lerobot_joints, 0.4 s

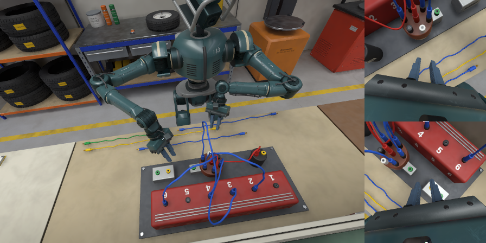R joints 94 62 -98 107 -92 56 -8, 512 -227 184, 36 32 -88, 80 -59 11, 23. L joints 77 27 -91 132 -132 87 62, 360 12 150, 44 -22 -87, -65 -75 -14, 23. Torso joints 412. Base. Camera 870 -172 832, -65 2 -76, 13 99 -8
{"right_j1.pos": 93.8, "right_j2.pos": 61.5, "right_j3.pos": -98.3, "right_j4.pos": 107.3, "right_j5.pos": -92.1, "right_j6.pos": 56.3, "right_j7.pos": -8.5, "right_grip.pos": 21, "left_j1.pos": 77.2, "left_j2.pos": 26.9, "left_j3.pos": -91.3, "left_j4.pos": 132.1, "left_j5.pos": -131.9, "left_j6.pos": 86.7, "left_j7.pos": 62.2, "left_grip.pos": 21, "t1.pos": 412.0, "forward.pos": 0.0, "left.pos": 0.0, "turn_left.pos": 0.0}

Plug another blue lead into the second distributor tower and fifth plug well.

{"right_j1.pos": 95.5, "right_j2.pos": 62.3, "right_j3.pos": -101.7, "right_j4.pos": 109.8, "right_j5.pos": -95.5, "right_j6.pos": 67.9, "right_j7.pos": -13.4, "right_grip.pos": 21, "left_j1.pos": 81.0, "left_j2.pos": 28.1, "left_j3.pos": -94.0, "left_j4.pos": 128.5, "left_j5.pos": -119.2, "left_j6.pos": 89.2, "left_j7.pos": 48.8, "left_grip.pos": 21, "t1.pos": 413.4, "forward.pos": 0.0, "left.pos": 0.0, "turn_left.pos": 0.0}
